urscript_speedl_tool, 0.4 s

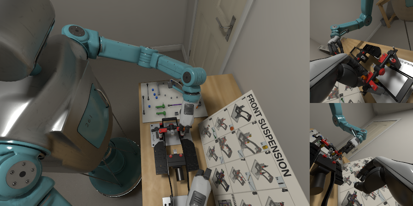R 126 587 79, 37 82 43, 32 -55 78, 12, tips 15 33 124, 21 60 125, 4 60 125. L 87 617 283, 1 100 -3, 14 3 99, 0, tips 7 -36 125, 24 -54 126, 7 -45 70. Base. Camera 732, -5 83 55, 100 6 0

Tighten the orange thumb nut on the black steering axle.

speedl(in_tool([0.000, 0.000, 0.000, 0.00, 0.00, 0.00]), a=5) # right
rq_move(223) # right
set_thumb([0.000, 0.000, 0.000]) # right
set_index([0.000, 0.000, 0.000]) # right
set_middle([0.000, 0.000, 0.000]) # right
speedl(in_tool([0.000, 0.000, 0.000, 0.00, 0.00, 0.00]), a=5) # left
rq_move(236) # left
set_thumb([0.021, 0.019, 0.001]) # left
set_index([-0.018, -0.018, 0.000]) # left
set_middle([0.000, 0.000, 0.000]) # left
set_base([0.000, 0.000, 0.000])
